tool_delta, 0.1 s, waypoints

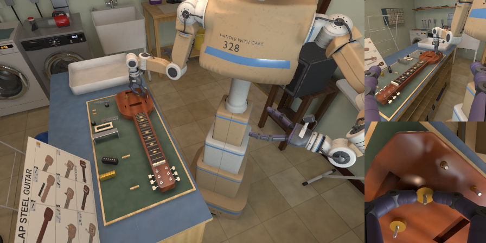R -282 833 1058, 0 100 0, 84 0 -54, 19, tips 0 -18 129, 0 17 130. L 272 516 504, -79 7 60, 61 0 80, 126, tips 0 75 146, 0 -74 147. Base. Camera 888, 0 71 70, 100 1 0

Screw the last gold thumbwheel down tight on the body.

R499499501500500513485t500501500i500494497 L500500500 B500500500
